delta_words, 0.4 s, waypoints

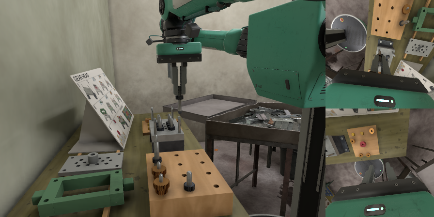R 35 93 964, -1 100 -1, -17 1 99, 36. L 41 96 587, 1 100 0, -99 1 -11, 8. Camera 1141, -1 24 97, 100 4 0

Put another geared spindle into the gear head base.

R away 1 L left 26 down 13 away 102 tipaway 0 close 8
